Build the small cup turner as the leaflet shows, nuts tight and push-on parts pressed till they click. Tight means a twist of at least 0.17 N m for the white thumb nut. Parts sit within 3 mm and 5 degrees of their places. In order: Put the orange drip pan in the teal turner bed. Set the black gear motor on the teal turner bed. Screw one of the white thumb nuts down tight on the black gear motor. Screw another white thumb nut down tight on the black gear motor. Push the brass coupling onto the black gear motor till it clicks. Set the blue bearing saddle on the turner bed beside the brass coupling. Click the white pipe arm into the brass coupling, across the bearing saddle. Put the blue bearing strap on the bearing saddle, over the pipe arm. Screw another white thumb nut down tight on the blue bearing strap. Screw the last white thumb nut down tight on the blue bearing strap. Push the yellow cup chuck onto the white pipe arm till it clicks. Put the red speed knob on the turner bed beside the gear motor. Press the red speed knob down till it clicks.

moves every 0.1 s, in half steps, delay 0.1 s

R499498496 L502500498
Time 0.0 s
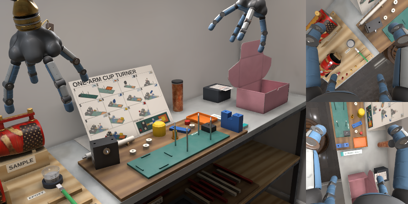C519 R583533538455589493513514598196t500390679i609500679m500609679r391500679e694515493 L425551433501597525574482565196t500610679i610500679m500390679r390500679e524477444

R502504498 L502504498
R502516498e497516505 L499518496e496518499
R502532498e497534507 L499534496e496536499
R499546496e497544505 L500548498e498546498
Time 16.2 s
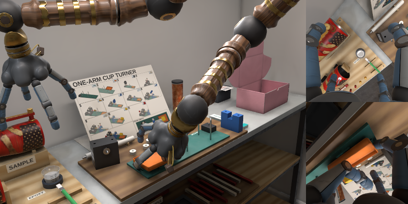C519 R494619457459576551444435551018t500534621i566503679m500572679r432491679e583523494 L409568447502597525576482563196t500610679i610500679m500390679r390500679e509494456

R504506499
hold
hold
hold
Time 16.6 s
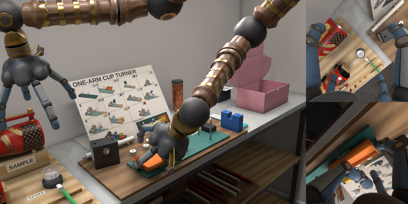C519 R494619456458575552444434550019t500534622i565505678m500572679r432491679e583524493 L409568447502597525576482563196t500610679i610500679m500390679r390500679e509494456

R504506499506502501500
R506506499511502502500
R506508499i499493501r504511500
R504510499i499487501r507517500
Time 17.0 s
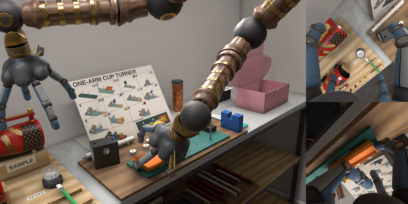C519 R494620456457572555445431548018t500534621i565507678m500572679r432492679e582524492 L409568447502597525576482563196t500610679i610500679m500390679r390500679e509494456

R504508501504500497500i499483501r511517499
Ri498483501r516514497
Ri497483501r520505497
Ri495483500r523493497
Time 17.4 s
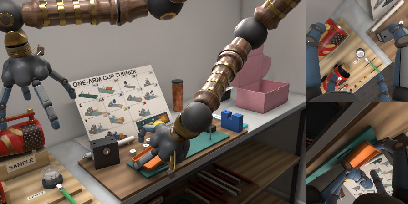C519 R494619456456571555447430548018t500534622i567505679m500572679r432513678e583525491 L409568447502597525576482563196t500610679i610500679m500390679r390500679e509494456

Ri492483500r523483497
Ri489483499r523484496
Ri485483498r522484495
Ri482484497
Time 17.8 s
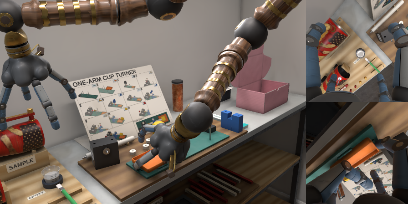C519 R494619456456571555447430548018t500534621i569505679m500572679r435495679e583525491 L409568447502597525576482563196t500610679i610500679m500390679r390500679e509494456

Ri479484496r521497496
Ri477484496r521507496
Rr521515496
Rr521516496
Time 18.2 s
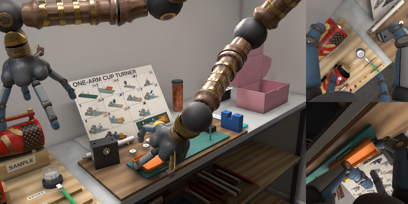C519 R494619456456571555447430548018t500534621i567504678m500572679r434497679e583525492 L409568447502597525576482563196t500610679i610500679m500390679r390500679e509494456

Ri479484497r522516495
Rr523511495
Ri480484497r523501496
Ri480484498r523488497
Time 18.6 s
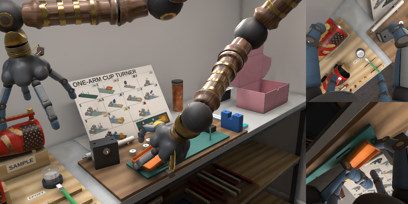C519 R494619456456571555447430548018t500534622i567503678m500572679r434513678e583525491 L409568447502597525576482563196t500610679i610500679m500390679r390500679e509494456

Ri481484498r523484496
Rr523484496
Ri482484499r523484495
Rr523491495
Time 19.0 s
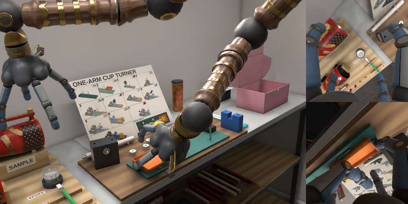C519 R494619456456571555447430548018t500534621i567503678m500572679r434491679e583525492 L409568447502597525576482563196t500610679i610500679m500390679r390500679e509494456

Rr523501496
Ri481483498r522511496
Ri500487501r503502500
Ri509487501r494499500
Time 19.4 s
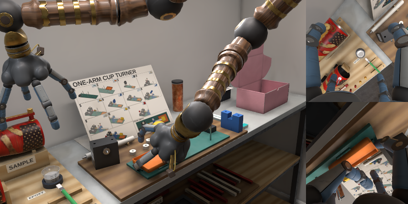C519 R494619456456571554447430548019t500534622i568503679m500572679r434495679e583525492 L409568447502597525576482563196t500610679i610500679m500390679r390500679e509494456

Ri518487500r486491499
Ri524486498r480490498
Ri524485498r489496499
Ri524484497r501502500
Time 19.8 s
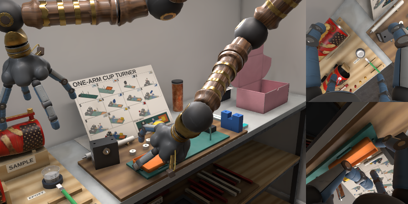C519 R494619457456571555447430548018t500534621i575503678m500572679r418485678e583525492 L409568447502597525576482563196t500610679i610500679m500390679r390500679e509494456

Ri522484497r507505501
Ri508494499r510504501
Ri497502502r506503501
Ri494504502r502501500
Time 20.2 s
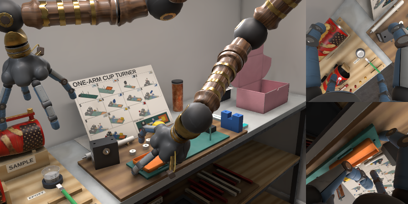C519 R494620456457571555446431548019t500534622i588495677m500572679r424491679e583525491 L409568447502597525576482563196t500610679i610500679m500390679r390500679e509494456

hold
Ri495501502r499499500
Ri496500502r498498500
Ri496501501r499499500 Lt500496500i495500500m500505500r505500500
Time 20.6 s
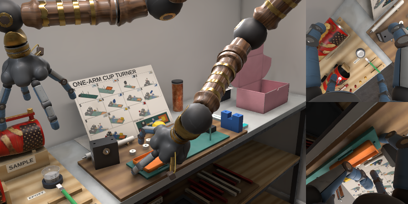C519 R494620456457572555445431547018t500534621i584500679m500572679r424491679e582525491 L409568447502597525576482563196t500610679i610500679m500390679r390500679e509494456

Ri496501501 Lt500477506i477500506m500514504r523500506
Ri496501501r500499500 Lt500460509i476500506m500515504r524500506
Ri496501501 Lt500460506i479500504m500514503r521500504
Ri495501501 Lt500457500i487500501m500509501r513500501
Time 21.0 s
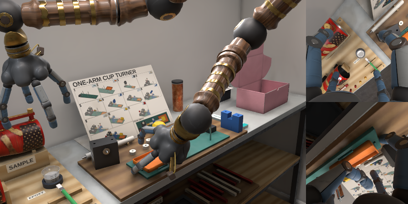C519 R494621456457572555445431547018t500534621i584502680m500572679r424491679e582525491 L409568447502597525576482563155t500578687i589500684m500404682r411500684e509494456

Ri495501501r501498500 Lt500453490i491500499m500507499r509500499
Ri495502501 Lt500454482i492500498m500507499r508500498
Lt500457475i492500498m500507499r507500498
Ri495502501r502498500 Lt500466477i492500498m500508499r508500498
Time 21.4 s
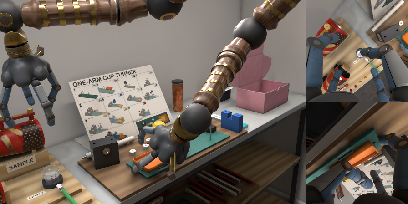C519 R494621456458572556444431546018t500534621i583504680m500572679r424491679e582525490 L409568447502597525576482563077t500512669i574500683m500416682r426500683e509494456

Lt500474482i492500498m500508499r508500498
Lt500479483i492500497m500508498r508500497
Ri495502501r503498500 Lt500480483i493500498m500507498r507500498
Lt500481474i496500498r504500498
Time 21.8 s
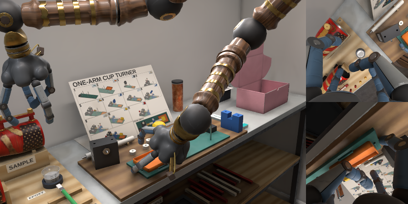C519 R494621456458572556444431546018t500534622i582506681m500572679r424491679e582525490 L409568447502597525576482563034t500479645i564500680m500426680r436500680e509494456

Lt500486477
Lt500493485
L504496499
hold
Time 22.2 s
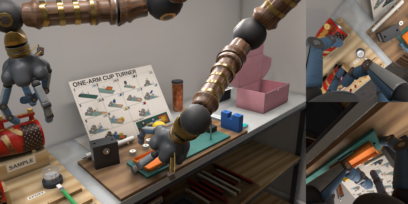C519 R494621456458571556444431546018t500534622i581507681m500572679r424491679e582525490 L409568447502597525576482563019t500466622i562500679m500428679r438500679e509494456

hold
hold
L519490492501506504500
L537482482500514510500
L561474469500524518500
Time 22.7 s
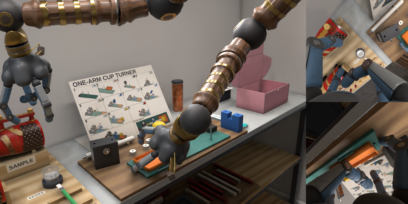C519 R494621456458572556444431546018t500534621i581507681m500572679r424491679e582525490 L411567446501597525578484560019t500466622i562500679m500428679r438500679e513496457

L581466457501534522500
L594458450501540526500e589546498
L595456448500542529500e591542493
L591458448499542527500e579510508
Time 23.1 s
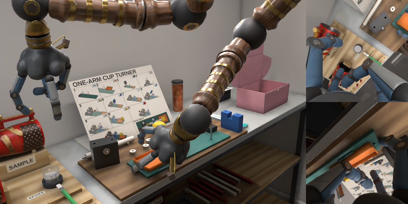C519 R494621456458571556444431546019t500534622i580507681m500572679r425491679e582525490 L425560438491596527591497542019t500466622i562500679m500428679r438500679e529504457

L586464452501538522500e560478522
Rr499500500 L566472466501528516500e541476520
Ri496501501 L544482477498518511500e523482512
Ri496502501r498500499 L522492489499510504500e508486509
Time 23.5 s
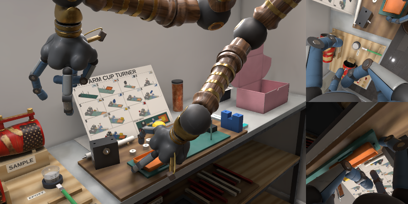C519 R494621456458571556444431546018t500534621i580508682m500572679r425491679e581525490 L443552428480593532598516515019t500466622i562500679m500428679r438500679e545503460

Ri496502501
Ri496502501e518516498
Rr499499500e537532490
Ri496501501r501499501e546540484
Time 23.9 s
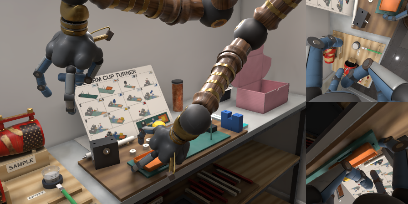C519 R494621456458572556444431547018t500534622i577510683m500572679r423491678e585528489 L445552427480593532598517512019t500466622i562500679m500428679r438500679e545502461

Ri496501501r502499501e547540480
R502500500500500502500i496502501e545538479 L504498499
R502500500r503499501e544536475
Ri496502500r504499500e545536472
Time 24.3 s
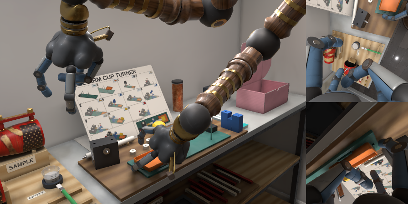C519 R494621456458572556444431547018t500534621i576512683m500572679r423491679e593534486 L445552427480593532598517512019t500466622i562500679m500428679r438500679e545502461

Ri496501501r505498500e545534470
Ri496501501e542534467
Ri496501501r504497499e541532463
Ri496502500e539530461
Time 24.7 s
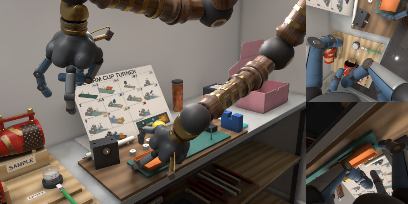C519 R494621456459572556444431547018t500534621i574515684m500572679r425491679e604544477 L445552427480593532598517512019t500466622i562500679m500428679r438500679e545502461

Rr503496498e539526459
Re536526456
R502500498r498500501e533524454
Rr496501502e531520455
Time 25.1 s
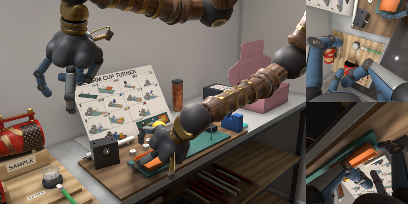C519 R494621456459572556444431547018t500534622i572517684m500572679r426490677e612549468 L445552427480593532598517512019t500466622i562500679m500428679r438500679e545502461

Rr495502503e529518455
Rr497501502e526516456
Rr500500501e522514457
Rr503498499e520510459
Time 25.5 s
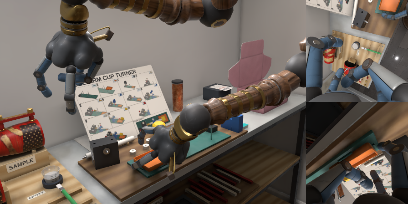C519 R494621456459572556444431547018t500534621i571517684m500572679r420492680e618553458 L445552427480593532598517512019t500466622i562500679m500428679r438500679e545502461

Rr506497497e517508464
R502492500r505495497
R502478500r505495497
R503454504r502498498
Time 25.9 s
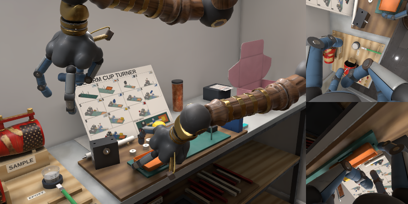C519 R494620456458572556444431547019t500534622i571517684m500572679r426488678e621554453 L445552427480593532598517512019t500466622i562500679m500428679r438500679e545502461

R508428509501498504500r498504501
R515410521501496504500r496508502
R524400536501496506500r496509502
R531398553501496506500r498507501
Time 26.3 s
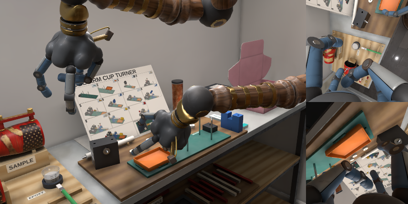C519 R496604460455571554445430546018t500534621i571517684m500572679r424493678e631556443 L445552427480593532598517512019t500466622i562500679m500428679r438500679e545502461

R539402568503496505500r499505500
R543410579504496507500
R546418584504498507500
R549422588505498505500
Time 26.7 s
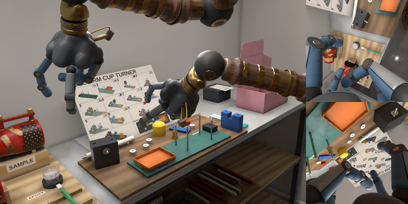C519 R504583475450569553446428544018t500534622i571517684m500572679r423500679e641555424 L445552427480593532598517512019t500466622i562500679m500428679r438500679e545502461

R549428588505498505500
R535452562503498504500
R515480525
hold
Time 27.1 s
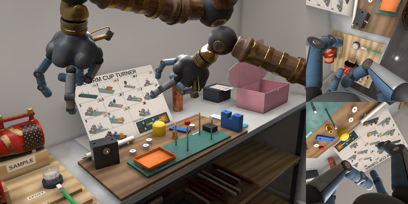C519 R512571490447567553447426541018t500534621i571517684m500572679r423500679e643555421 L445552427480593532598517512019t500466622i562500679m500428679r438500679e545502461

hold
hold
hold
hold
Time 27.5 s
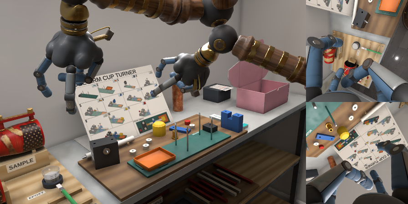C519 R512571490448567553447426541018t500534621i571517684m500572679r423500679e643555421 L445552427480593532598517512019t500466622i562500679m500428679r438500679e545502461

hold
hold
R502498500
hold
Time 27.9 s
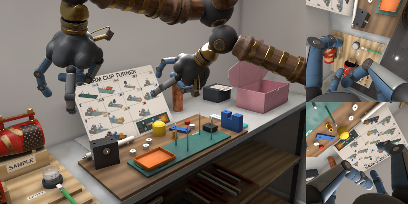C519 R512571490448567553447426541019t500534622i571517684m500572679r423500679e643555421 L445552427480593532598517512019t500466622i562500679m500428679r438500679e545502461

hold
hold
R514506507
R527512521
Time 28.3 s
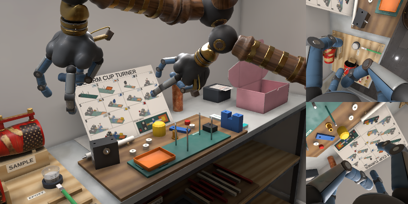C519 R512571490448567553447426541018t500534621i571517684m500572679r423500679e643555421 L445552427480593532598517512019t500466622i562500679m500428679r438500679e545502461

R545514542
R564512562e529496484
R577506574e529496492
R577500576e524498497
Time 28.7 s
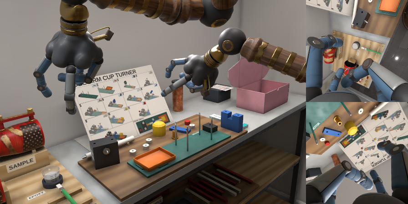C519 R523574501448567553447426541019t500534622i571517684m500572679r423500679e648554416 L445552427480593532598517512019t500466622i562500679m500428679r438500679e545502461

R562498563e515500501
R541498542
R521498520
hold
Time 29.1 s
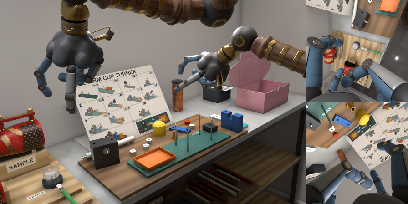C519 R535574513447567553447426541018t500534621i571517684m500572679r423500679e652553414 L445551427480593532598517512019t500466622i562500679m500428679r438500679e545502461

R502498500
hold
hold
hold
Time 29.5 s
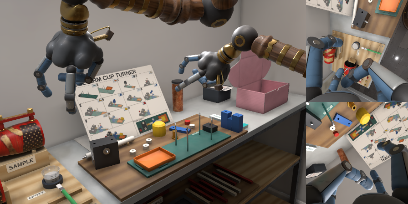C519 R535574513448567553447426541018t500534622i571517684m500572679r423500679e652553415 L445552427480593532598517512019t500466622i562500679m500428679r438500679e545502461

R498496498
R494494499498500502500
R492492502
R490490502498500502500e486502509
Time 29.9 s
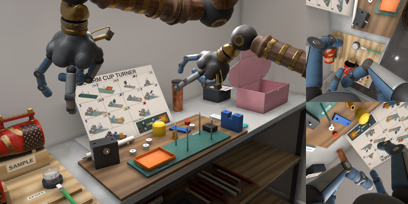C519 R534573513447567553448426542018t500534621i571517684m500572679r423500679e652554415 L445552427480593532598517512019t500466622i562500679m500428679r438500679e545502461

R486486503498498502500e482502510
R483484506499498504500e481504516
R479482506497498505500e480506521
R477478507497498505500e476506523
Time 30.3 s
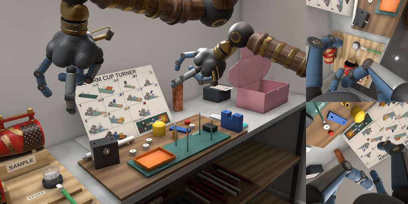C519 R529570515445566551449425542018t500534621i571517684m500572679r423500679e648554418 L445552427480593532598517512019t500466622i562500679m500428679r438500679e545502461

R477476509499498504500e475506526
R475474509499498504500e475506528
R476474511497496505500e474504532
R474472514497496505500e475504536
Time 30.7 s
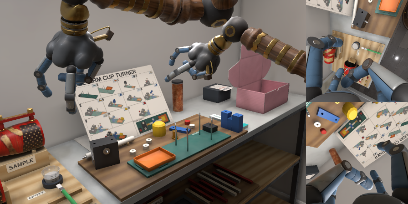C519 R524565517442565549451424543019t500534622i571517684m500572679r423500679e642555424 L445551427480593532598517512019t500466622i562500679m500428679r438500679e545502461

R475470515499496504500e476506540
R477468515499494504500e476506542
R477466517499492504500e479504545
R477462519503492504500e480502551
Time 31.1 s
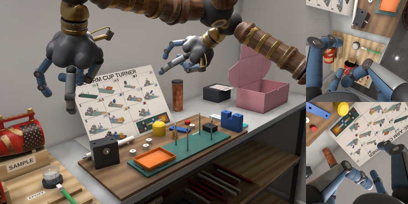C519 R518559520439564546451423542018t500534621i571517684m500572679r423500679e639556430 L445552427480593532598517512019t500466622i562500679m500428679r438500679e545502461

R478456521505490503500e483502557
R480452521507488503500e486500560
R482446520511484502500
R481444518513482501500
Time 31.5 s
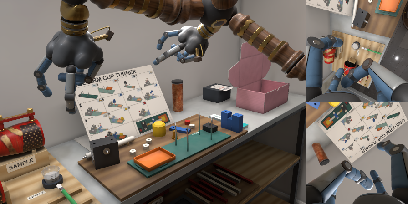C519 R513548526434561543449421533019t500534622i571517684m500572679r423500679e635556444 L445552427480593532598517512019t500466622i562500679m500428679r438500679e545502461

R485444517515480501500e501496571
R491448514516480499500e509494574
R499454515518478496500e516490576
R504462509517476494500e522488575
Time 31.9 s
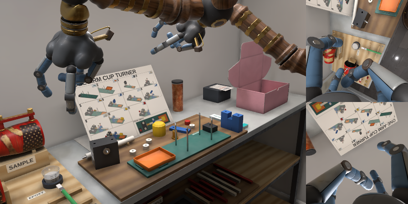C519 R510538529429557541445419518018t500534621i571517684m500572679r423500679e635556455 L445552427480593532598517512019t500466622i562500679m500428679r438500679e545502461

R507472507517476492500e527488572
R513480505516478490500e533486573
R519490504516480489500e539482571
R525498503514482489500e547480568
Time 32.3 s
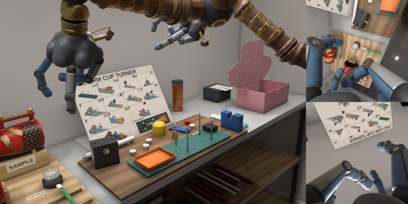C519 R512533531426558535437422495018t500534622i571517684m500572679r423500679e643552473 L445552427480593532598517512019t500466622i562500679m500428679r438500679e545502461

R530504506510486490500e553476567
R533508512505492493500e557472566
R537510519499502496500e560470561
R537514523494510499500e561468557
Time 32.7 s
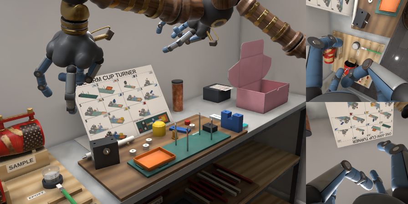C519 R518534533427560534434426488018t500534621i571517684m500572679r423500679e652549482 L445551427480593532598517512019t500466622i562500679m500428679r438500679e545502461

R540518524492514502500e562466551
R542522524490518502500e562466544
R545526521488518502500e563466538
R547528519488518502500e562466532
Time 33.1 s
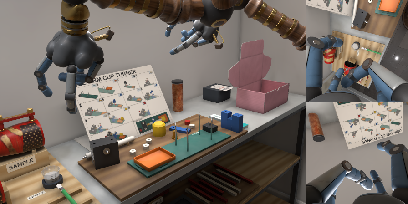C519 R528540539431561539434425502018t500534621i571517684m500572679r423500679e670540493 L445551427480593532598517512019t500466622i562500679m500428679r438500679e545502461

R548532517488518502500e563466526
R550534514488516502500e560466522
R553536511488514500500e559466518
R553536507488514500500e556466513
